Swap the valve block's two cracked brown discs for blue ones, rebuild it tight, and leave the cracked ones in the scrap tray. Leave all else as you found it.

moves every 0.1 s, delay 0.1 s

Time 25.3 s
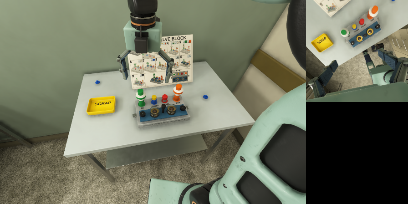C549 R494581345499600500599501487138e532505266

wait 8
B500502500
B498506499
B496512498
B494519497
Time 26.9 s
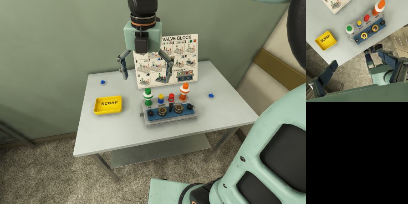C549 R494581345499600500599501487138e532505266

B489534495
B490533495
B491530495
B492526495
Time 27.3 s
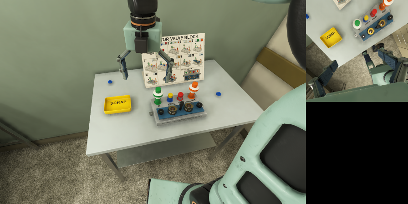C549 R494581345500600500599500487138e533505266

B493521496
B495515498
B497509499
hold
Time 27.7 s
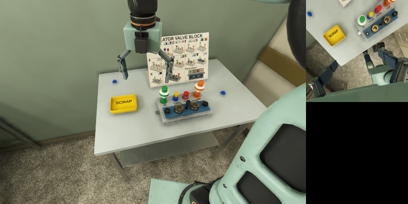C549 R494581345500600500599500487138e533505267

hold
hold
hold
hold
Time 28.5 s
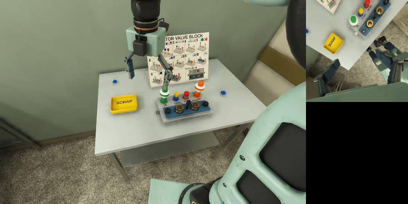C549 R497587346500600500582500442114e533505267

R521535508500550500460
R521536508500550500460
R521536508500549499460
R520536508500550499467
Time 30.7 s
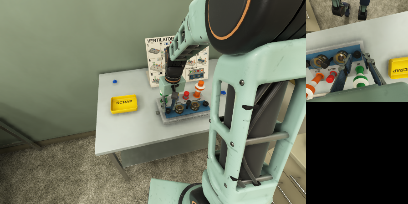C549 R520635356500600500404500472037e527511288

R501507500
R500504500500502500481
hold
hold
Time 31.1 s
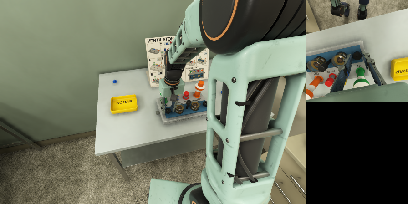C549 R520638356500600500403500475036e526512289

hold
hold
hold
R500500500500496500500
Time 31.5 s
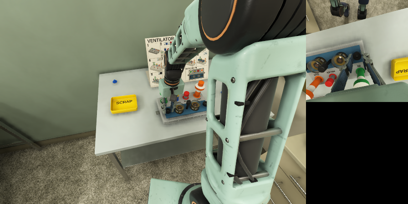C549 R520638356500600500403500475029e526512289

R500500500500475500500
R500500500500452500500
R500500500499441501500
R500500500499440501500
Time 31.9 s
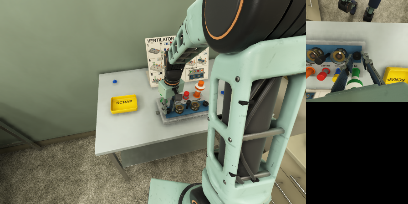C549 R520638356500600500426500433029e529512290

R500500500499440501500
R500500499499441501500
R500500499499441501500
R500500499499441500500
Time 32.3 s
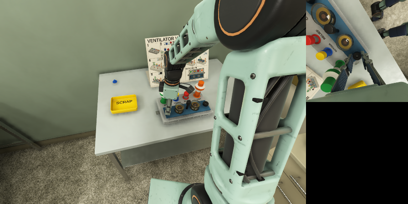C549 R520638356500600501505501400029e533511290

R500500499499439500500
R500500499499440500500
R500500499499441500500
R501500499499440500500
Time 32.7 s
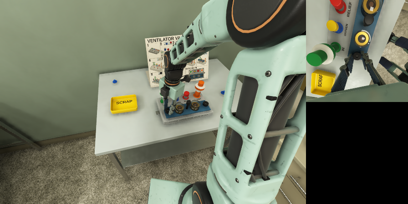C549 R520638356500600501581501442029e537511291

R501500499499440500500
R501500499499440499500
R501500499499440499500
R501500499499441499500
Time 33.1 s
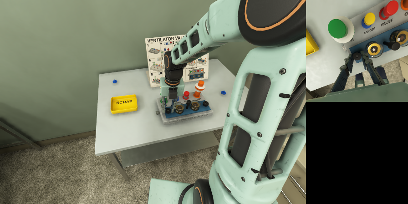C549 R520638356499600500592500538029e541512292

R501500499500440499500
R502500500500439500500
R502500500500440500500
R502500500500441500500e516503503
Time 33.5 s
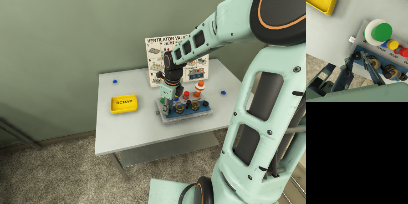C549 R520638356500600500538500592029e546513293

R502500500500441500500
R502500500500440500500
R502500501501440500500
R502500501501440500500
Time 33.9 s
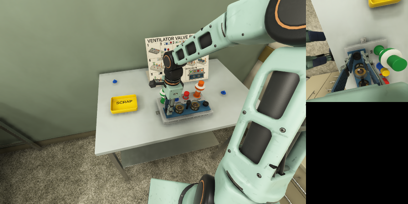C549 R520638356500600500452500588029e553515295

R501500501501441500500
R501500501501440500500
R501500501500440500500
R501500501500444501500e525511506
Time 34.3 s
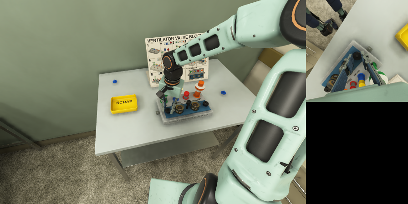C549 R520638356501600500401501517029e561518297

R501500501500458501500
R501500501500475501510
R501500501500489501508
hold
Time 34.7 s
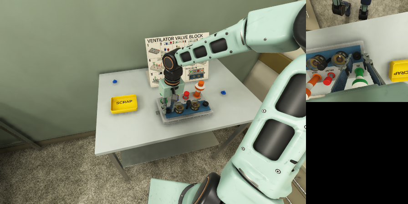C549 R520638356500600500407500464034e567521298

R500500500500500500500
R500500500500504500500
R500500500500525500500
R500500500500547500500
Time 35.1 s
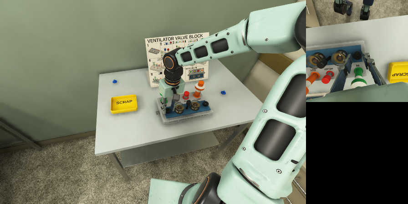C549 R520638356500600500405500469037e565520298

R499500500500558500500
R500500500500560500500
R500500500500560500500
R500500500500560500500
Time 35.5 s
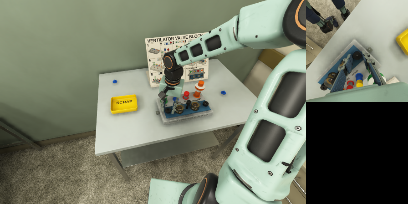C549 R520638356500600500421500561037e556516295

R500500500500560500500
R500500500500560500500
R500500499499559500500
R500500499499560500500
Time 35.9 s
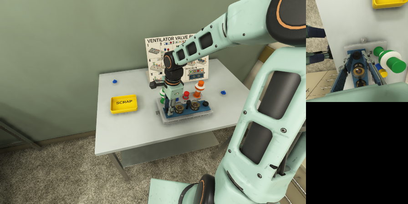C549 R520638356500600500498500600037e548513293

R500500500500559499500
R500500500500560499500
R500500500500560500500
R500500500500560500500
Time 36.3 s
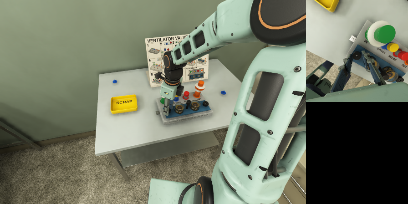C549 R520638356500600500569500572037e543512292

R500500499500560500500
R500500500500560500500
R500500500500559499500
R500500500500559499500
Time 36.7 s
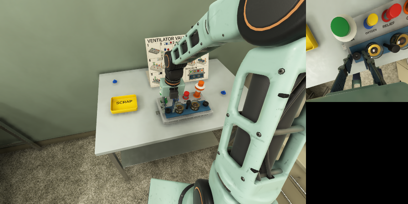C549 R520638356500600500600500492037e538512291

R499500499500560500500
R500500499500560500500e494500499
R500500500500560500500
R499500500500560500500
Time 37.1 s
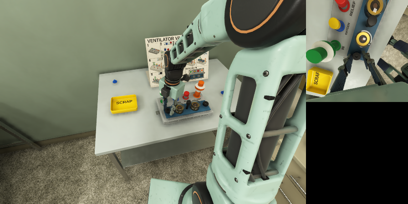C549 R520638356500600500556500417037e534512291

R499500500500560499500
R500500500500560499500
R500501500500559500500
R500500500501559500500
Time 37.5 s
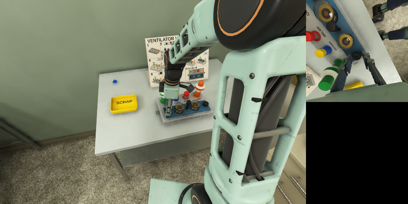C549 R520638356500600500469500405037e530512290

R500500500500560499500
R500500500500558499500
R500501501500543500500
R500500501500525500481
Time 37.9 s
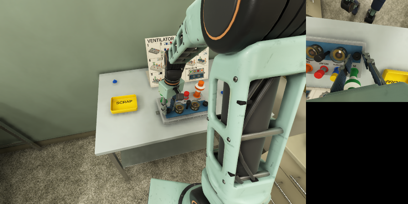C549 R520638356500600500406500465037e526512290

R500499500500512500500
hold
R500500500
hold
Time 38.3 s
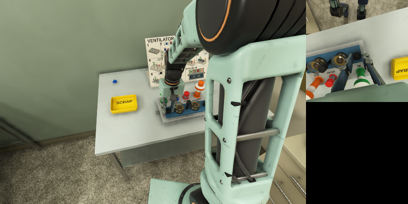C549 R520638356500600500403500476029e525512290

hold
hold
hold
R500500500500476500500
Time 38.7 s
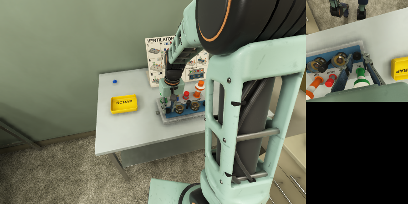C549 R520638356500600500403500475029e525512290

R500500500500452500500
R500500500500443500500
R500500500500443500500
R500500499500442500500
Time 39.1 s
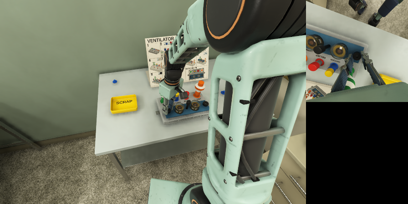C549 R520638356500600500458500409029e529512290

R500500499500442500500
R500500499500442501500
R500500499499443501500
R500500499499443500500
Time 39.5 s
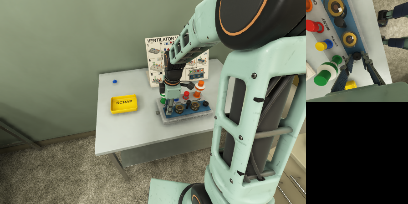C549 R520638356500600500541500409029e533511290

R500500499500442500500
R501500499499442500500e513501503
R501500499499442500500
R501500499499442500500
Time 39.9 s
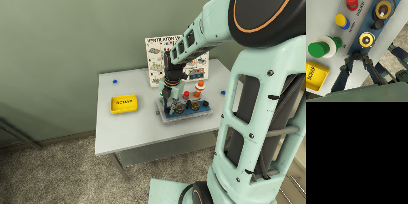C549 R520638356500600500593500462029e538512291

R501500499499442500500
R501500499499442500500
R501500500499443500500
R501500500499443500500
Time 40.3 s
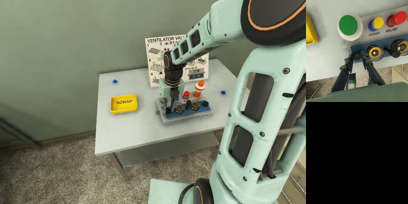C549 R520638356500600500589500546029e542512292

R501500500500442500500
R501500500500442500500
R502500500500442500500
R502500500500442500500
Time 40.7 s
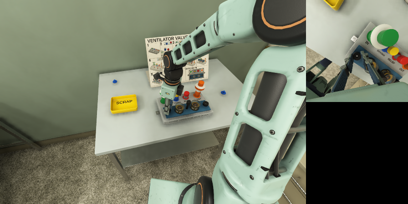C549 R520638356500600500523500597029e547513293

R501500501500442500500
R501500501500442500500
R501500501500442500500e519506505
R501500501500442500500
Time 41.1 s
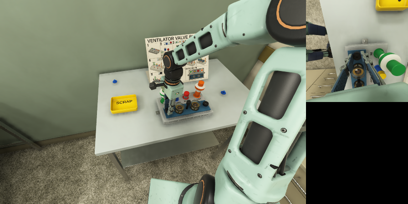C549 R520638356500600500440500580029e553515295

R501500501500443500500
R501500501500442500500
R501500501500442500500
R501500501500443500500
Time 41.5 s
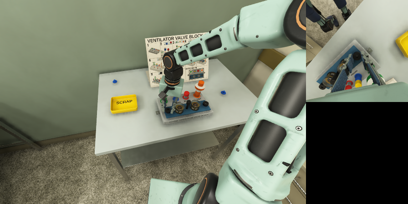C549 R520638356500600500400500506029e561518297

R501500501500446500500
R501500501500463500500e519510506
R501500501500482500510
R501500501500494500508
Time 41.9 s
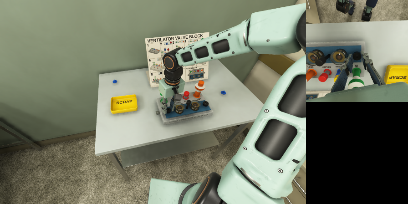C549 R520638356500600500412500452029e569522299

hold
hold
R499500500500504500500
R499500500500524500500
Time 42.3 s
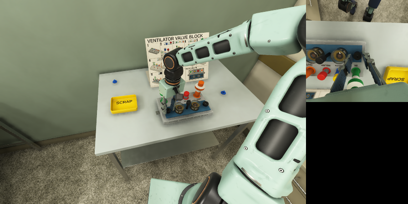C549 R520638356500600500410500456037e569522299

R500500500500546500500
R500500500500556500500
R500500500500558500500
R500500500500558500500
